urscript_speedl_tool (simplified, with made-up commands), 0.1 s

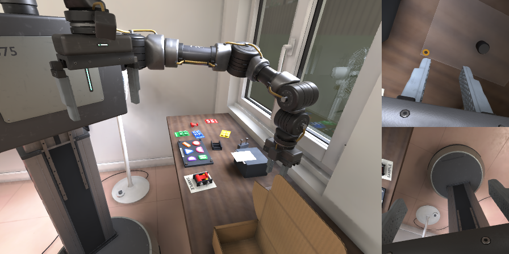R -158 126 336, 0 100 0, -66 0 -75, 110. L 308 439 508, -1 100 -1, 44 0 -90, 40. Base. Camera 555, 1 45 89, 100 -2 0

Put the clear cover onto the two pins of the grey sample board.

right: speedl(in_tool([0.000, 0.000, 0.000, 0.00, 0.00, 0.00]), a=5)
right: rq_move(0)
left: speedl(in_tool([0.053, 0.161, 0.150, 0.03, 0.02, -0.16]), a=5)
left: rq_move(163)
set_base([0.000, 0.000, 0.00])
